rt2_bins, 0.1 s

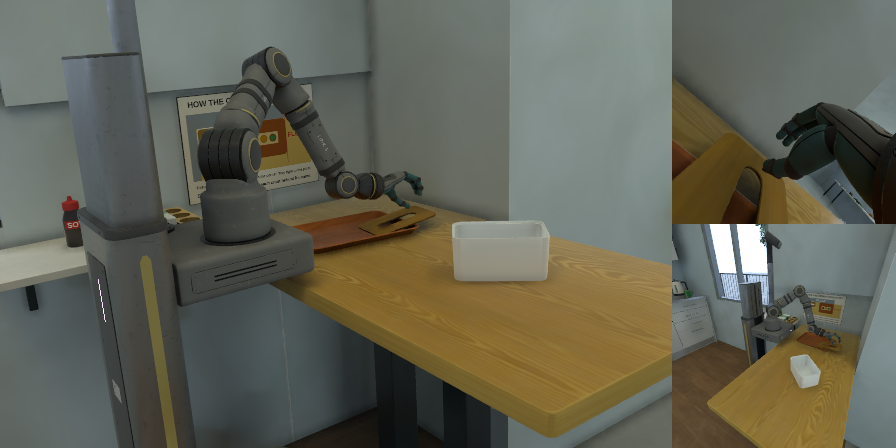R 585 101 20, 67 -6 -74, 74 -6 67, 30, tips 13 18 105, 17 61 106, 4 60 105. Base. Camera -459 -1183 414, 52 81 -26, 83 -55 -6

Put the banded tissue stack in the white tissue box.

0 121 134 135 123 131 144 158 128 128 128 128 128 128 128 128 128 128 128 128
